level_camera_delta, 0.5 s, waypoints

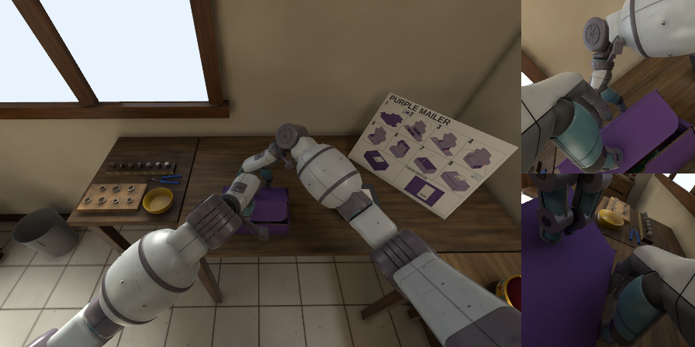R -20 680 527, -2 99 -14, -99 0 12, 49, tips 22 23 153, 30 92 155, 6 93 155. L -28 576 394, 8 95 29, -22 30 -93, 50, tips 21 -23 153, 30 -93 155, 6 -93 154. Base. Head 0 49. Camera 727, 0 75 66, 100 0 0

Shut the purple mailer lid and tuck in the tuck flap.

R500500501500500500501t500500500i500501500 L500527510512500497499t500499500i500500500 B500500500
